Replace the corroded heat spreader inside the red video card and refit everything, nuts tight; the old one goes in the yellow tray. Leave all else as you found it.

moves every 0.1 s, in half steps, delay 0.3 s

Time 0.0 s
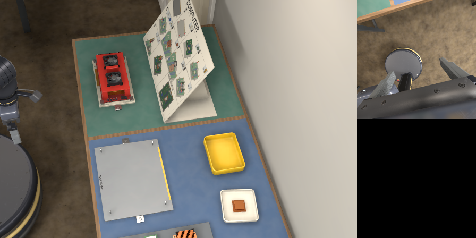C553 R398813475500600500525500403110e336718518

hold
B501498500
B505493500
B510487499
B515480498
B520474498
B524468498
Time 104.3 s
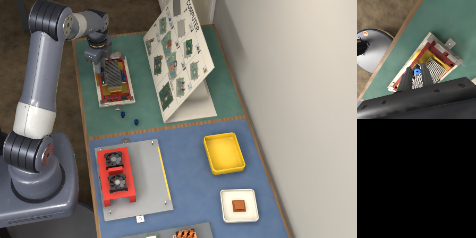C553 R450848566500600500548500588020e431735505

R504500499500618500500
R505500497500618500500
R505498497500618500500
R505498497500618500500
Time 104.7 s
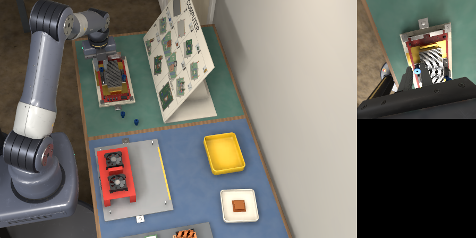C553 R451848567500600500598500518020e431735505

R503498497500602500491
R501498498500518500500
R498498499500430500500
R496498501500390500500
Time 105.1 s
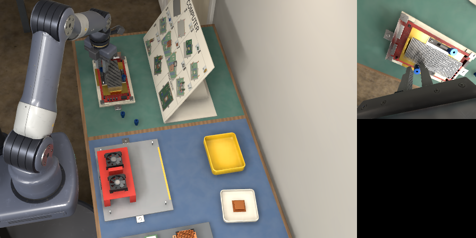C553 R452849567500600500576500436020e432735505

R494498498500382500500
R494498498502382501497
R495498496500380500497
R495498496500382500497
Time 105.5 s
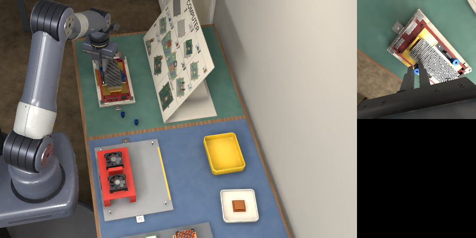C553 R452848567500600500598500479013e431735506

R495498495500384500497
R495498495500382500497
R498500493500398500507
R499500498500480500500
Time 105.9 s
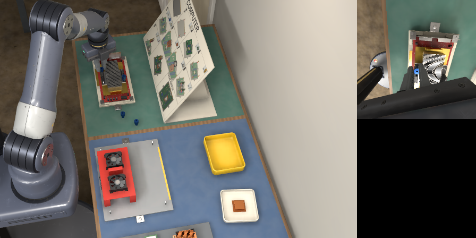C553 R451848567500600500577500563013e431735505

R502498501500570500500
R503498503500610500500
R504498501500618500500
R504500501500618500500
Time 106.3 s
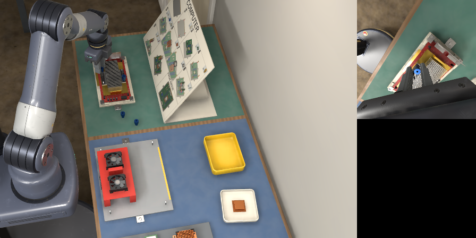C553 R450849566500600500548500588020e431735505

R504498499500620500500
R505498497500618500500
R505498497500618500500
R505500497500618500500
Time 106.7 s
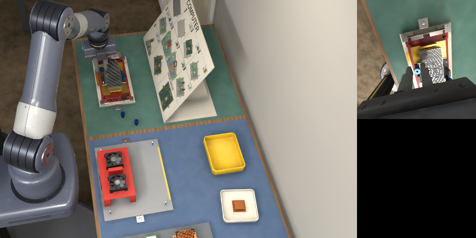C553 R451849567500600500598500518020e431735506

R503498497500602500491
R501498498502518501500
R498498499502430501500
R496500501500390500495
